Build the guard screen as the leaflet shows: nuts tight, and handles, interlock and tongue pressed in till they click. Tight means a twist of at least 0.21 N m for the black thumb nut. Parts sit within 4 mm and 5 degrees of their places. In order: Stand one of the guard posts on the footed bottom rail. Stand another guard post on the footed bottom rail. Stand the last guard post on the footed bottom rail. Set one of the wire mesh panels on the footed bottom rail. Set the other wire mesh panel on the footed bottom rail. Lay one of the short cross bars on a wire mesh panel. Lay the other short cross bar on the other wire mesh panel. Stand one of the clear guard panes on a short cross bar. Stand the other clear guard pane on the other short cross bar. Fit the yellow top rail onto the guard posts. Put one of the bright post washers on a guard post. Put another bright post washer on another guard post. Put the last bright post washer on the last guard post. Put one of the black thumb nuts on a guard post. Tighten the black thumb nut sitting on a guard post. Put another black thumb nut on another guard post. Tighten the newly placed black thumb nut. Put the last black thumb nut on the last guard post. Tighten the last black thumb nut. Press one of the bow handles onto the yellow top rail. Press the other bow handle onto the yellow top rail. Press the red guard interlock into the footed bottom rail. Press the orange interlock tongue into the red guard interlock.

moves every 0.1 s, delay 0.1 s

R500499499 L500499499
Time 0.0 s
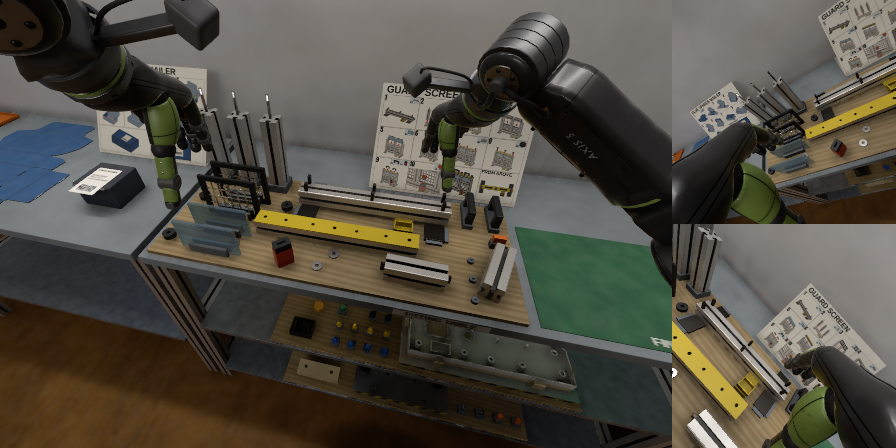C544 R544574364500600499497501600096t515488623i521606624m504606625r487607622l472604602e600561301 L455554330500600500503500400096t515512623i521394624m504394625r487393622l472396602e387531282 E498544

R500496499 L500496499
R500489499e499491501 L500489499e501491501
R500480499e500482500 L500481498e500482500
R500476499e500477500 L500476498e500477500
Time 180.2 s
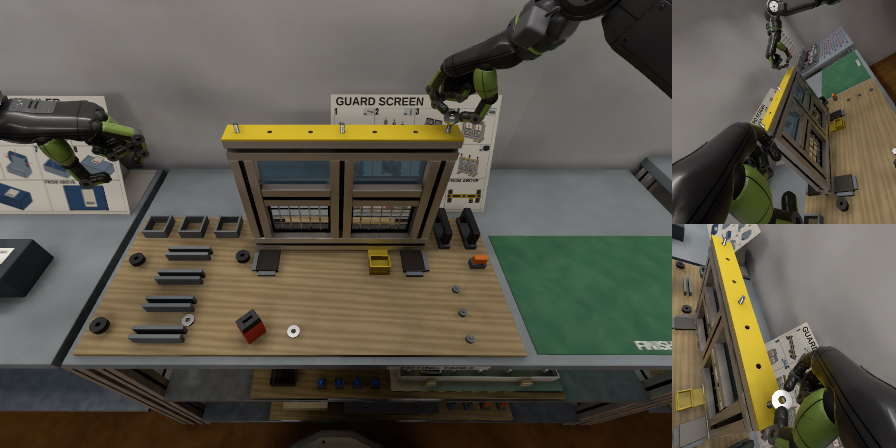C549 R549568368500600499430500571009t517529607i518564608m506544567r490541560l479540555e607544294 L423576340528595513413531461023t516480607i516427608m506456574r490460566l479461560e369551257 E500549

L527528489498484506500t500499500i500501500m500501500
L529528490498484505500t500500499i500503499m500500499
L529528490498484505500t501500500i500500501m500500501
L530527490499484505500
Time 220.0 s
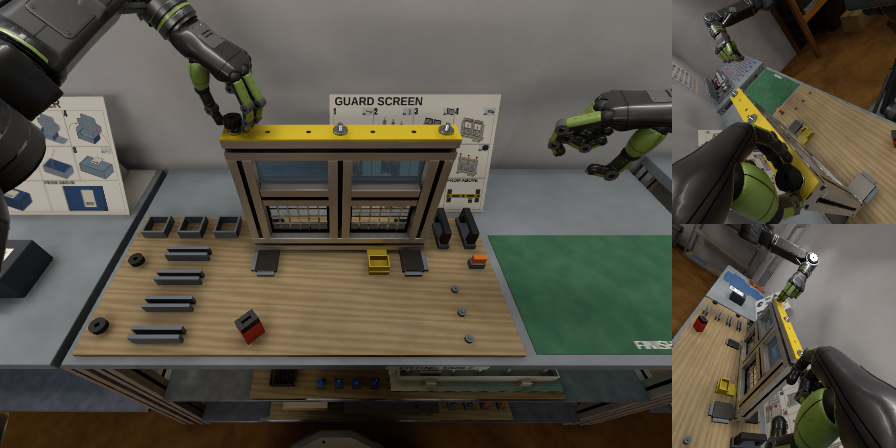C549 R585571341468594512412466533025t516519606i517575608m506544574r490540566l478539559e629554259 L456569368500600500402500522036t516479624i524428625m506428625r490460561l479461557e415537307 E500549

L498499497500451500500r500500502l500500502
L499498498500448500500r500500502e466488474
L500498499500450499500r500500501e476480476
L500499499501453499500
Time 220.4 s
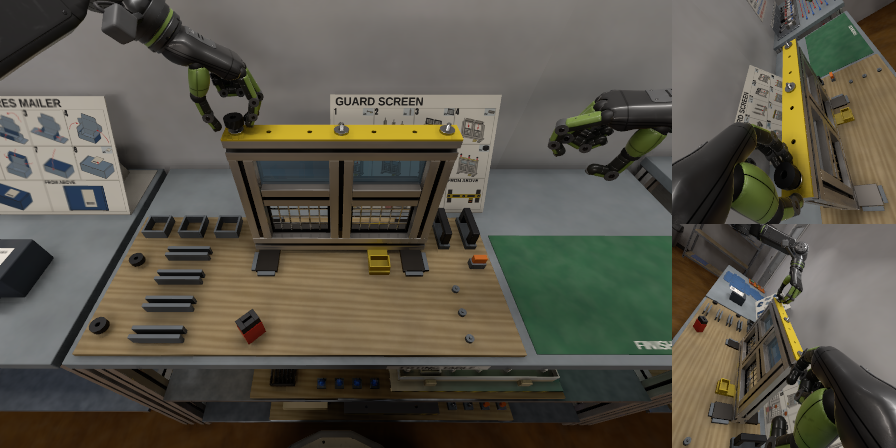C549 R585571341468594512412466533025t516519606i517575608m506544574r490540566l478539559e630554259 L456569367499600499415498447036t516479624i524428625m506428625r490459565l478461559e395532294 E500549

L500499499501455500500
L500499499500456500500e504476493
L499499499500455500500
L499499499501452500500
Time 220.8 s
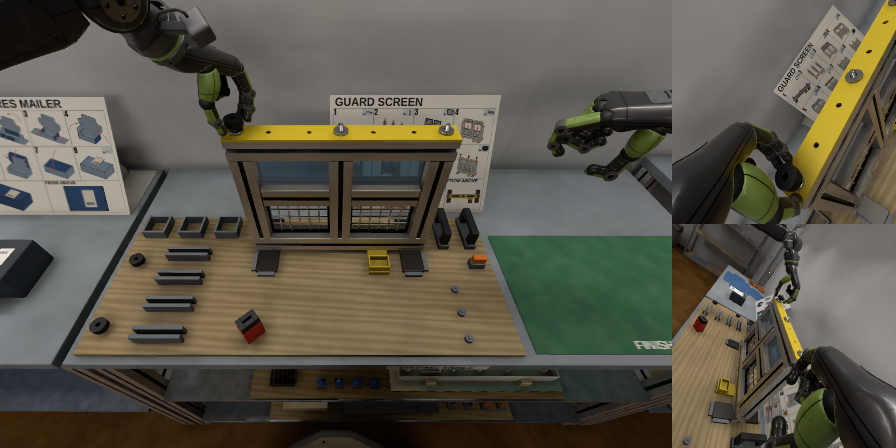C549 R585571341468594512412466533025t516519606i517575608m506544574r490540566l478539559e630554259 L456569367499600499458499409036t516479624i524428625m506428625r490460566l478461559e394525290 E500549

L500499499501449500500e529477510
L500498499500447500500
L499498499500445500500e545482518
L500499499500444500500
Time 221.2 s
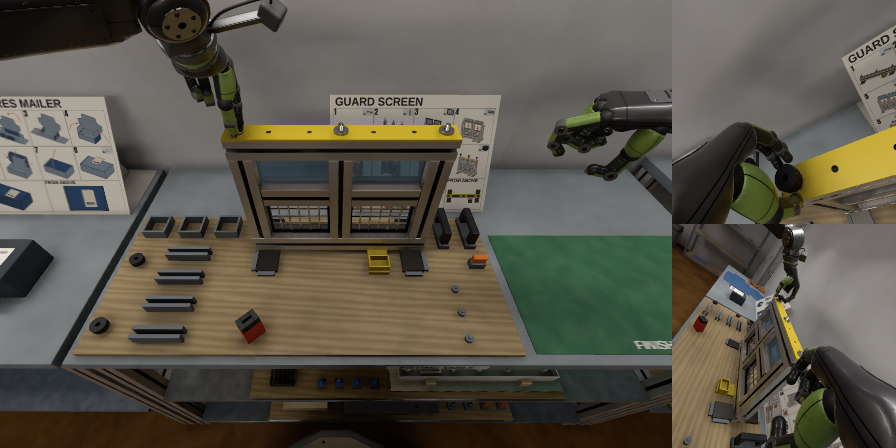C549 R585571341468594512412466533025t516519606i517575608m506544574r490540566l478539559e630554259 L456569368500600499531499405036t516479624i524428625m506428625r490460566l478461559e405515294 E500549

L500499498500444500500e555493520
L499500498499443500500
L500499498499444500500t499495500i500504500m500504500e554509519
L501500497499450500500t500498500i499500500m500501500
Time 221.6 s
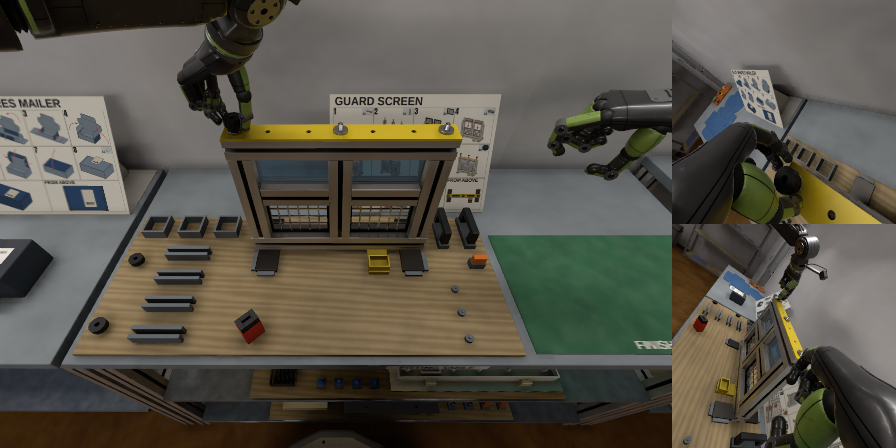C549 R585571341468594512412466533025t516519606i517575608m506544574r490540566l478539559e629554259 L455568368500600500591500459036t516479624i524428625m506428625r490460566l478461559e426512301 E500549

L500500497500457500500t500494499i499502500m500502500r500500499l501500499
L499501497499464500500t500495500i500504500m500505500r500500501l501500500e538517510
L499500498499479500500t500496500m500505500
L499498498500493500500t500502500i500504500m500505500r500500501l500500501
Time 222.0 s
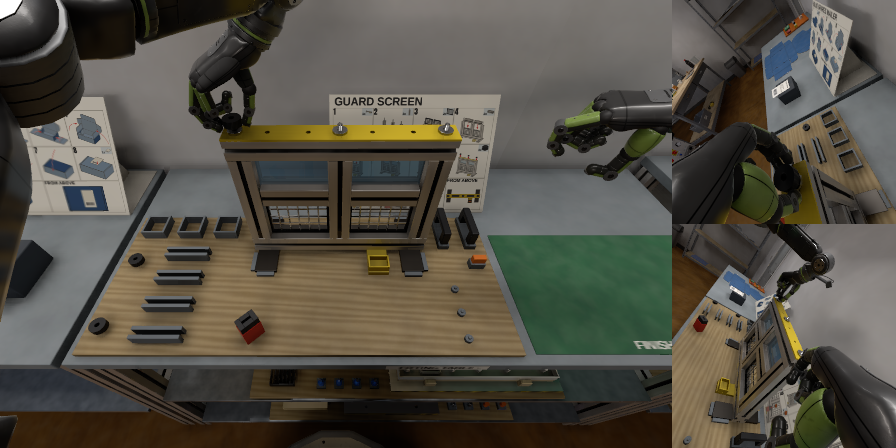C549 R585571341468594512412466533025t516519606i517575608m506544574r490540566l478539559e629554259 L456569367500600499596501528028t515474624i523432625m506432625r490460566l479461559e445519307 E500549

Li500502500m500500499
Lt501494499m500503499r500500499
L499499499500505500500t501488498i500503499m500505498r500500497l500500497
L500499499500522500500t501487497i499504498
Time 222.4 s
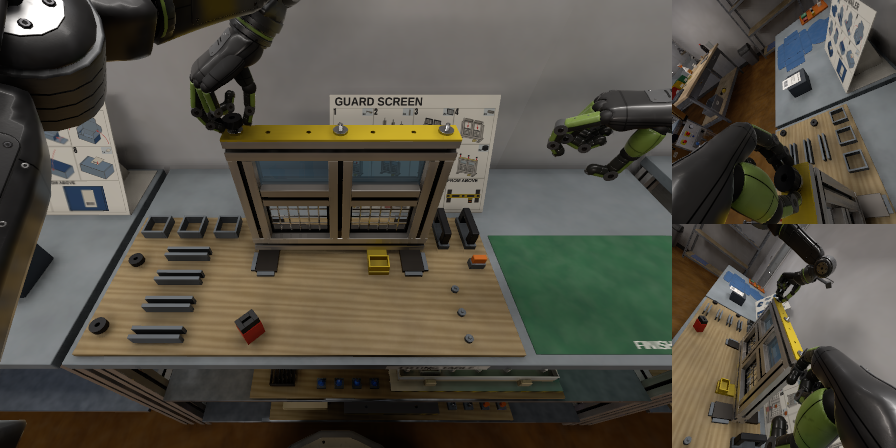C549 R585571341468594512412466533025t516519606i517575608m506544574r490540566l478539559e630554259 L456569367500600499596501530026t515475624i524434625m506433625r490460566l479461560e445519307 E500549

L499499499501539500500t501491498i499504499r500500497l501500497e470476486
L497499498501549499500t500492498i499505499r500500497l501499497
L497499498500554500500t500491498m500506498r500500497e457481481
L498499500500555500500t500489498r500500497l500500498
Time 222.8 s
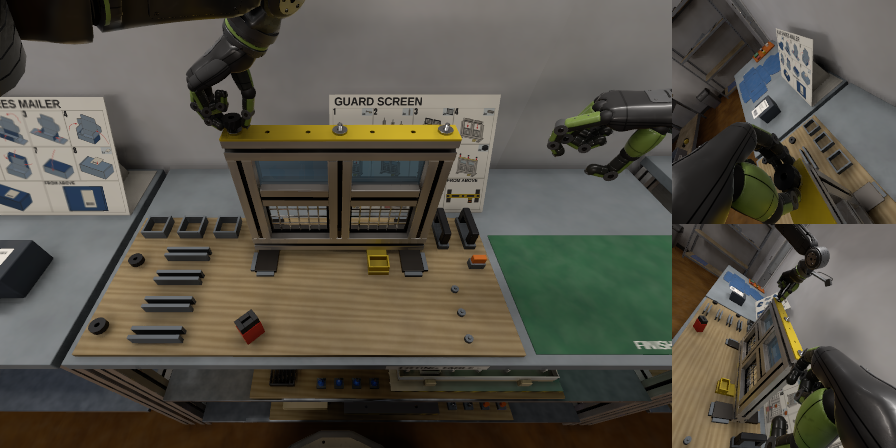C549 R585571341468594512412466533025t516519606i517575608m506544574r490540566l478539559e629554259 L456569367500600499596500471025t515474624i523434625m506433625r490460562l479460555e428509300 E500549

L498499500500555500500t500487497i500505499m500506498r500500497l500500498e452497481
L498499500500556500500l500500498
L498499499500556500500r500499497l500499498e452513483
L498499499500553499500l500499498
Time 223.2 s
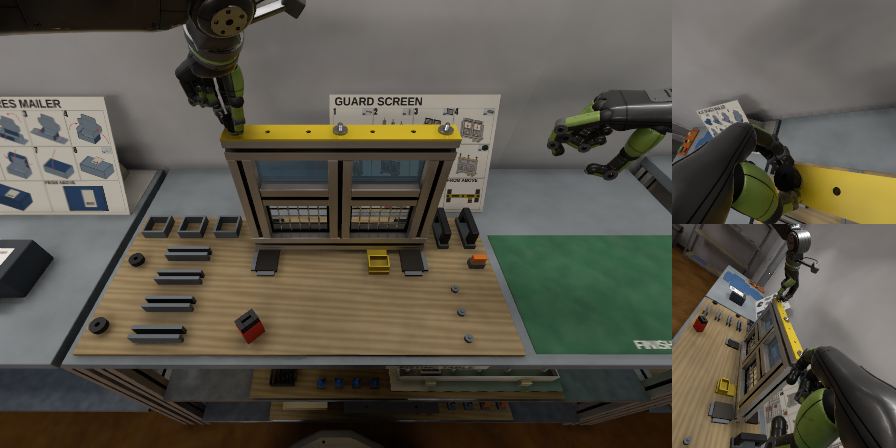C549 R585571341468594512412466533025t516519606i517575608m506544574r490540566l478539559e630554260 L456569367499600499542499409025t515474624i524434625m506434625r490460559l479460553e407511292 E500549

L498499500500550499500
L498499500500548499500r499499499l500499499e473524494
L498499500500546499500
L499498500500545499500e487535507
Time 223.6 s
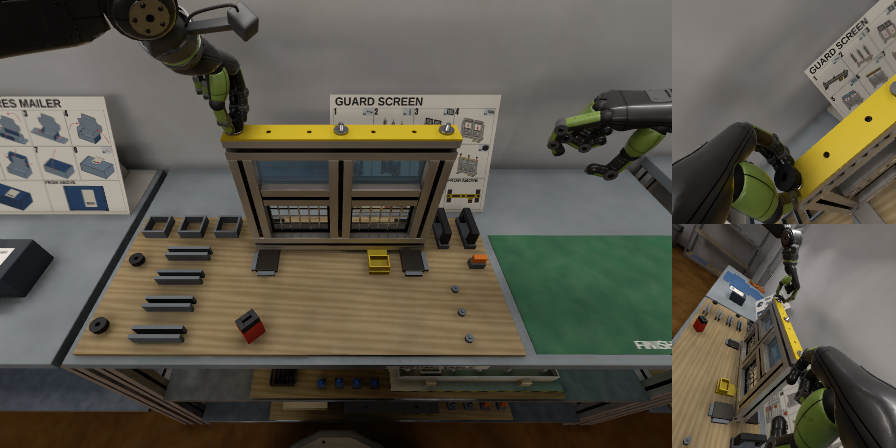C549 R585571341468594512412466533025t516519606i517575608m506544574r490540566l478539559e630554260 L456569367499600499478499402025t516474624i524434625m506434625r490459557l478459551e397518289 E500549

L499498500500546499500t499487497r500498499e495545516
L498499499499546499500
L498499499499548499500
L499499499500551499500
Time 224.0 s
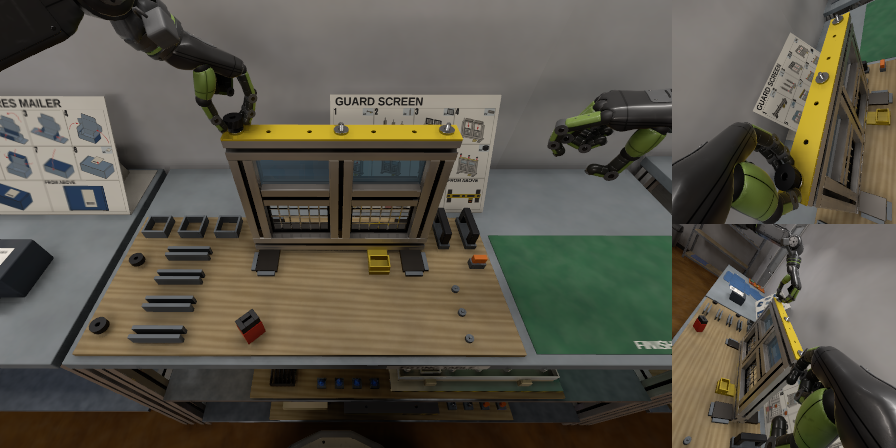C549 R585571341468594512412466533025t516519606i517575608m506544574r490540566l478539559e630554259 L456569367499600499417499445024t516473624i524434625m507433625r490457556l478458551e397535296 E500549

L500499498500551499500
L500499498499548499500
L499499499499543500500t499490497m500505498
L500499498499527500500t500496499i500502499m500502499
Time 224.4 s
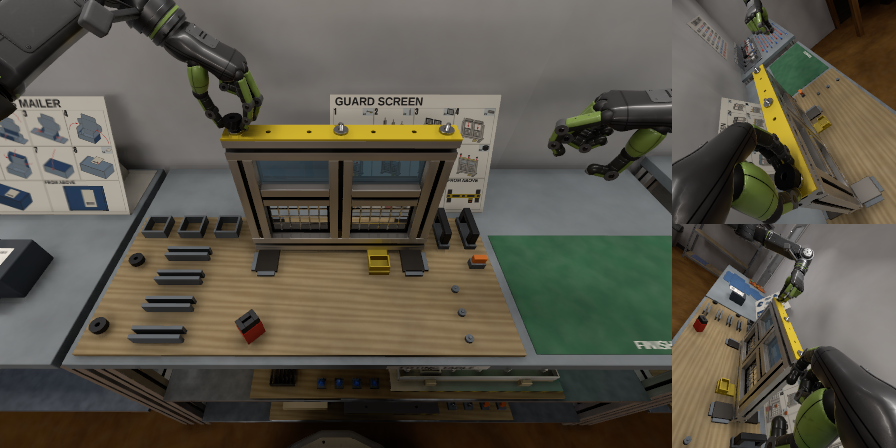C549 R585571341468594512412466533025t516519606i517575608m506544574r490540566l478539559e630554259 L456569368500600500401500514024t516473624i524434625m507433625r490457556l478458551e415538307 E500549

L500499497499511500500t500501500i500499500m500499500
Lt500503500i500496500m500497500
Lt499504500i500495500m500495500
Lt499505500i500495500m500494500r500501502l500501501
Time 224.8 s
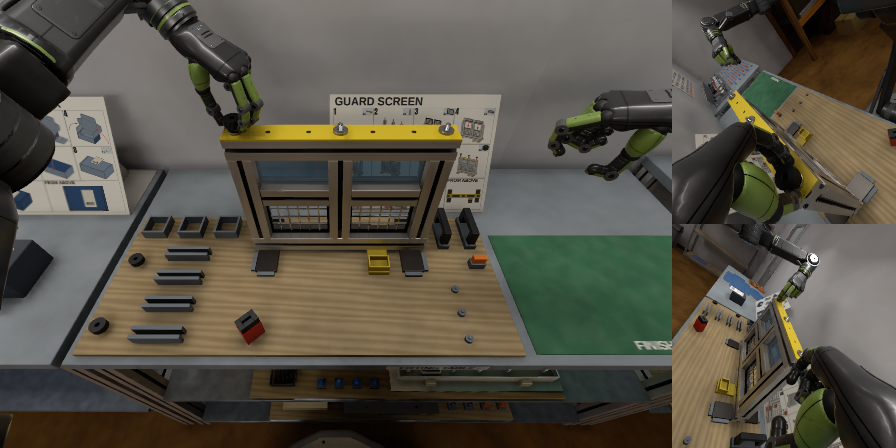C549 R585571341468594512412466533025t516519606i517575608m506544574r490540566l478539559e630554259 L456569368500600499405500530028t516475624i524432625m507432625r490457556l478458551e419537309 E500549

Lt499503500m500497500r500502506l501502505
Li499499500r500502504l500501504
L499499498500498500500r500501506l500501503
L498499498500483500500r500501505l501502503e476499490
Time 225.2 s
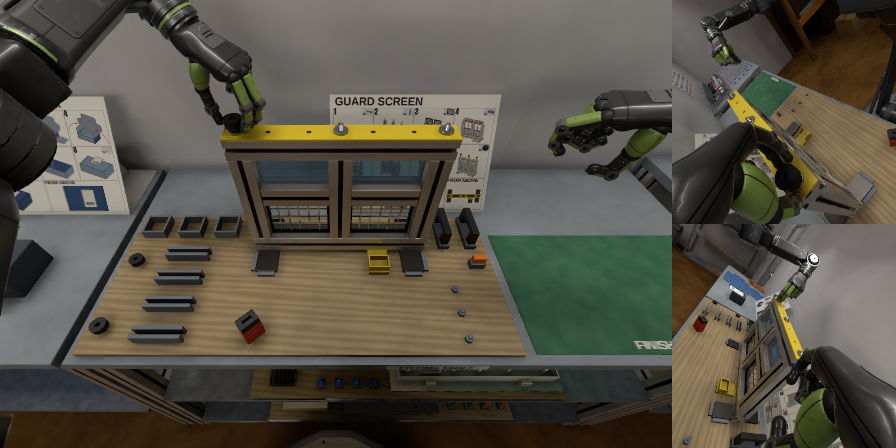C549 R585571341468594512412466533025t516519606i517575608m506544574r490540566l478539559e630554259 L456569368500600499405500530037t515479624i524427625m507427625r490459560l478460555e419537308 E500549

L498499498500467500500r500501505
L497499498500457500500r500500502l501501502
L498499498501451500500r500500501l500500501
L499499499501449500500e465487472
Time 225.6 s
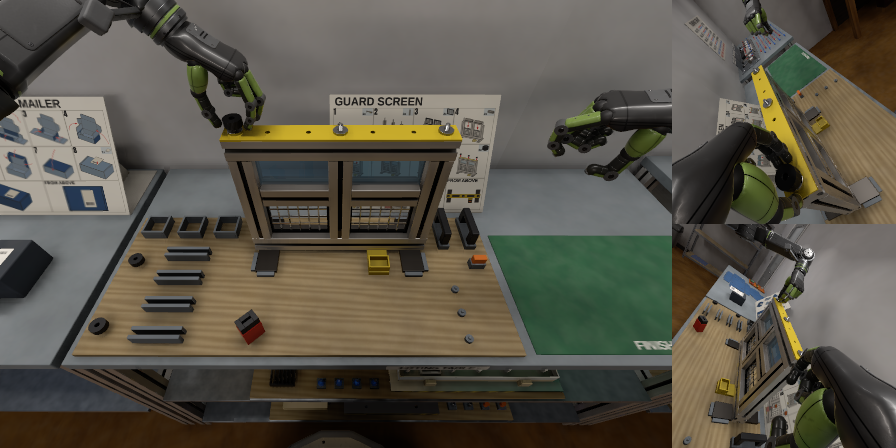C549 R585571341468594512412466533025t516519606i517575608m506544574r490540566l478539559e630554259 L456569368499600499402499481037t515479624i524427625m507427625r490460565l479462558e400537299 E500549

L500498499501451499500l500499501
L500498499500453499500e487478482
L500499499500455500500l500499501
L500499499501455500500
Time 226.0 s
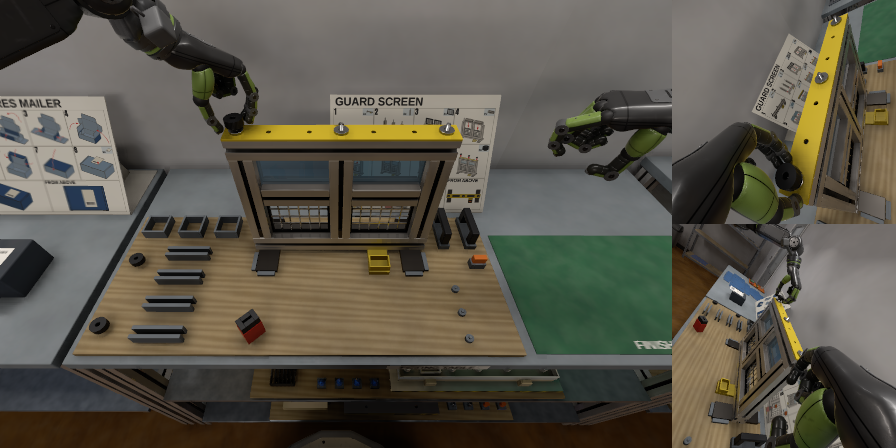C549 R585571341468594512412466533025t516519606i517575608m506544574r490540566l478539559e630554259 L456569368499600499439499421037t515479624i524427625m507427625r490460566l479461559e393528291 E500549

L500499499501454500500
L499499499500452500500e520476505
L499499499500449500500
L499499499500447500500
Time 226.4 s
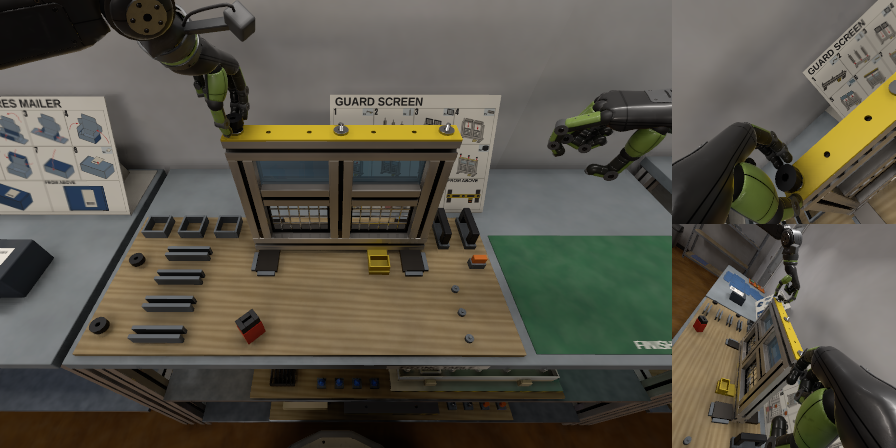C549 R585571341468594512412466533025t516519606i517575608m506544574r490540566l478539559e630554259 L456569368500600499504499400037t515479624i524427625m507427625r490460566l479461559e401518292 E500549

L500499499500445500500e545483518
L500499499500444500500
L500499498500443501500e555491518
L499500497499443501500
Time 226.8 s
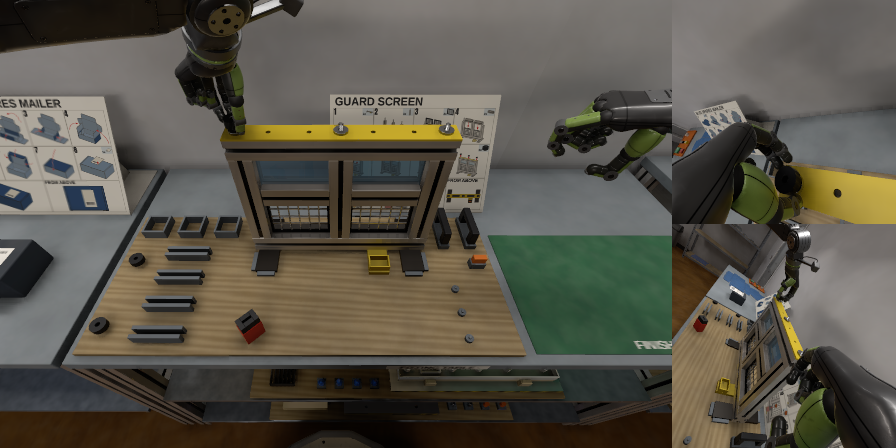C549 R585571341468594512412466533025t516519606i517575608m506544574r490540566l478539559e630554259 L456569368501600500568499426037t515479624i524427625m507427625r490460566l479461559e415513298 E500549

L500498497499445500500t500494500i500506500m500506500
L500500497499452499500t500498500i500501500m500501500e545516517
L500500498499459500500t501493499i500503500m500503500r500500499l500500499
L499500498499465500500t501500500i500505500m500505500r500500501l500500501e540513509
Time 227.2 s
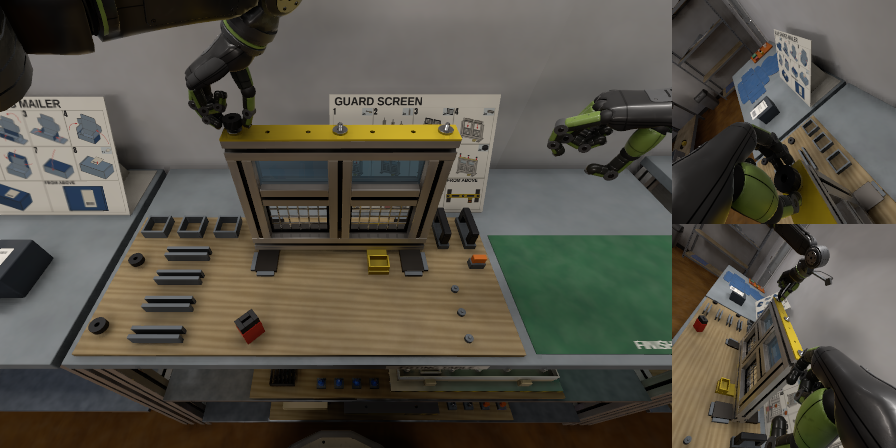C549 R585571341468594512412466533025t516519606i517575608m506544574r490540566l478539559e629554259 L456569368500600500600500504031t515476624i524430625m507430625r490460566l479461559e439518306 E500549

L499500498500479500500t500501500i500505500m500505500r500500501
L499498498501493500500i500505500m500502500l500500501
Lt500497500i500501500m500502499r500500499
Lt500492499i500503499m499504498r500500498l501500498
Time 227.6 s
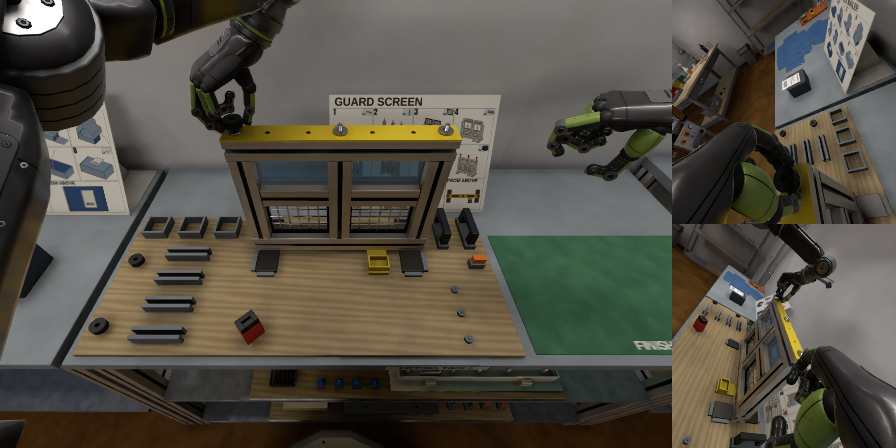C549 R585571341468594512412466533025t516519606i517575608m506544574r490540566l478539559e630554259 L455569367500600500595500530028t515477624i524435626m507432626r490460567l478461560e445519307 E500549

Lt501490498i499503499m499505498r500500497l501500497
Lt500493499m500504499r500500497
L499499498500511500500t500493498i499504499m500504499r500500497l501500497
L499499498500530500500r500500497e480481490
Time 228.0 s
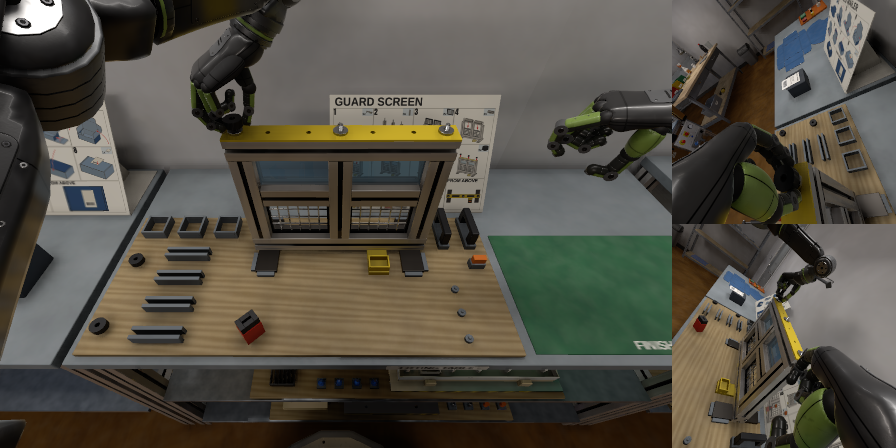C549 R585571341468594512412466533025t516519606i517575608m506544574r490540566l478539559e630554259 L456569368500600499596500528025t515474624i523434625m506433625r490460563l479461557e443518307 E500549

L498499498500544500500r500500497l500500498
L498499498500551500500r500500497l500500498
L498499499500554500500t499492498m500504498l500500498e456485481
L498499500500555500500t499490498i500505498m500505498r500499497l500499498
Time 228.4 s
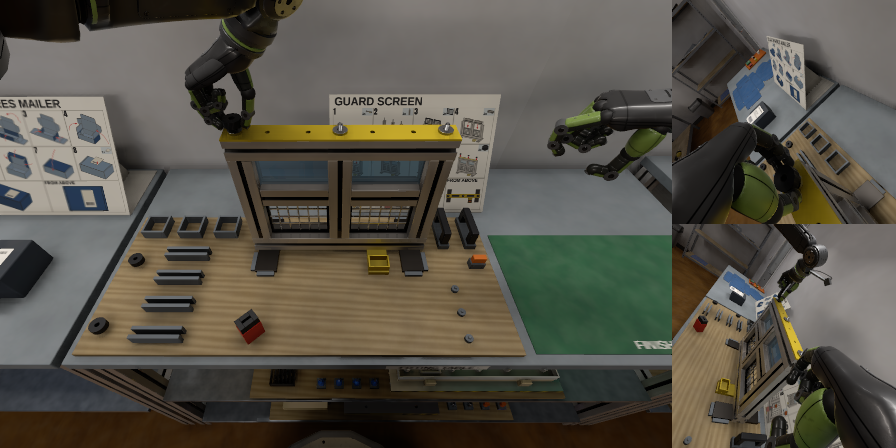C549 R585571341468594512412466533025t516519606i517575608m506544574r490540566l478539559e629554259 L456569367500600499593500463025t516474624i523435625m506433625r490460560l479461554e426509299 E500549

L498499499500556499500t499489497i499506498l500499498e450500481
L498499499500556499500
L498498499500555499500i499505499r499499499l500499499
L497499499500552500500l500499499e460520487
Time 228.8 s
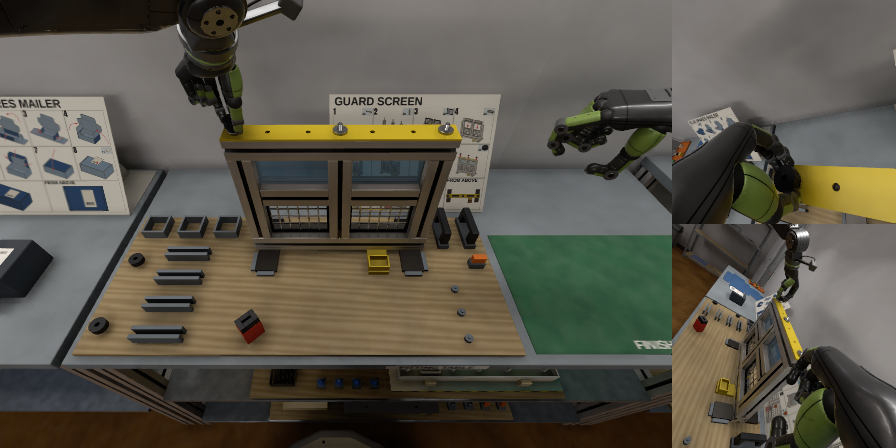C549 R585571341468594512412466533025t516519606i517575608m506544574r490540566l478539559e630554259 L456569367500600499544499410025t516474624i523435625m506434625r491459557l479460552e410510293 E500549

L497499499500549499500
L498498500500547499500t498489498r500499499l500499499
L498498500500546499500
L498498500500545499500e490538509
